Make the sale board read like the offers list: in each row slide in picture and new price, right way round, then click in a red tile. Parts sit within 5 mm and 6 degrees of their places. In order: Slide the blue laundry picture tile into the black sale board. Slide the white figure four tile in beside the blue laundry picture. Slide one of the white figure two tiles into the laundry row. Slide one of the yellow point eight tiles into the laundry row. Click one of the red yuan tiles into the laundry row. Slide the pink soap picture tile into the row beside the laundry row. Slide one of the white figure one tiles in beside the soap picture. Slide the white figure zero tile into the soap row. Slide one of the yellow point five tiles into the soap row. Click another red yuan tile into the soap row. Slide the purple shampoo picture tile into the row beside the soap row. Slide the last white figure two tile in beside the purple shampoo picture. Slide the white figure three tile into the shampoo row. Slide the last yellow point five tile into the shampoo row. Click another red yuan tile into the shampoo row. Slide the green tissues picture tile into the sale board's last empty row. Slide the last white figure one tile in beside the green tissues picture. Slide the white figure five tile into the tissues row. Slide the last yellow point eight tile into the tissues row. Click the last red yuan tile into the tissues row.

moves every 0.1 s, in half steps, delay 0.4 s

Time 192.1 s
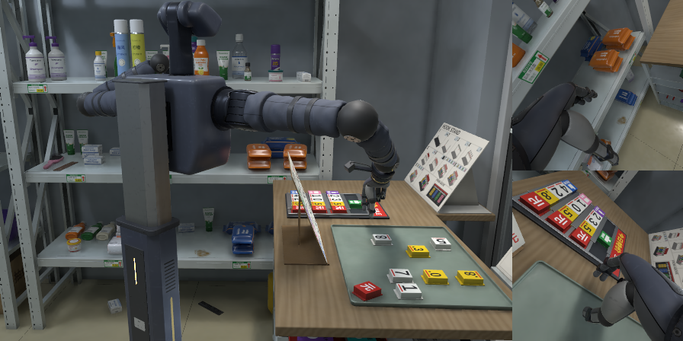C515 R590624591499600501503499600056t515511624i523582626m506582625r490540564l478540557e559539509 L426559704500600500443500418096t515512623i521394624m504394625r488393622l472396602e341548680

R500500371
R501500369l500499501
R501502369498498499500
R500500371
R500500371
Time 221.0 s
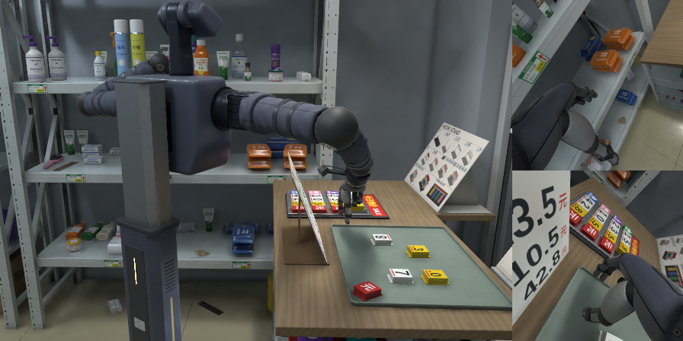C515 R570624582500600500506500600056t515511624i524582625m506582625r490540566l479540559e542540494 L426559704500600500443500418096t515512623i521394624m504394625r488393622l472396602e340548680

R539500423500538500500e453496481
R541500424500534500500
R537502432500526500500
R535504440498520499500
R526504457498512499500
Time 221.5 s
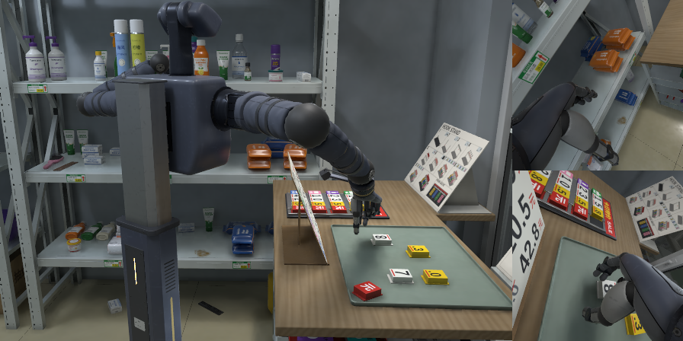C515 R577624562500600500546500589056t515511624i524582625m506582625r490540566l479539560e526537484 L426559704500600500443500418096t515512623i521394624m504394625r488393622l472396602e340548680

R519504472500506500500
R509502487
hold
hold
hold
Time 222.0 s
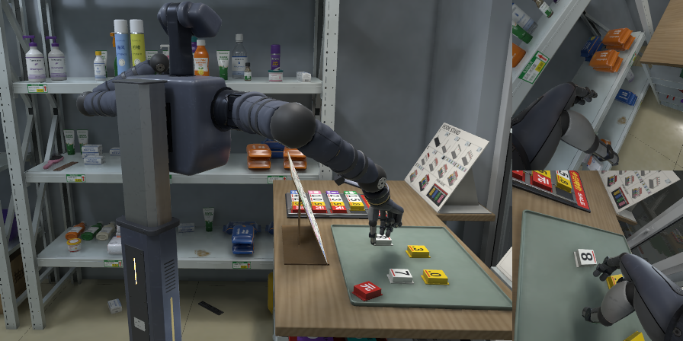C515 R587625545500600500564500576056t515511624i524582625m506582625r490540566l479539560e519537482 L426559704500600500443500418096t515512623i521394624m504394625r488393622l472396602e340548680

B500500496
B500500484
B500500466
R500500497500502500500 L503500500 B500500449
R500500494 B500500439
B500500434
